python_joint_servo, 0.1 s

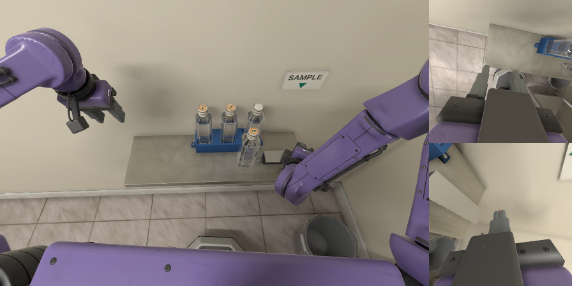R joints 123 14 17 136 -120 -101 107, 460 -263 149, 81 -38 -44, 39 -20 90, 0. L joints 103 78 92 127 -51 -114 91, 433 294 302, 21 2 -98, 9 -100 0, 44. Torso joints 785. Base. Head 3 59. Camera 119 4 706, 52 3 -85, 5 -100 0
right.servo_j([2.147, 0.244, 0.293, 2.377, -2.089, -1.759, 1.867])
right.gripper.move(0.000)
left.servo_j([1.801, 1.364, 1.605, 2.219, -0.896, -1.984, 1.592])
left.gripper.move(0.044)
torso.move(0.785)
base.move(0.000, 0.000, 0.000)
head.move(0.051, 1.021)

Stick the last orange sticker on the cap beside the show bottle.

right.servo_j([2.371, 0.336, 0.451, 2.366, -1.928, -1.420, 1.429])
right.gripper.move(0.003)
left.servo_j([1.804, 1.362, 1.606, 2.218, -0.892, -1.987, 1.595])
torso.move(0.784)
head.move(0.049, 1.021)
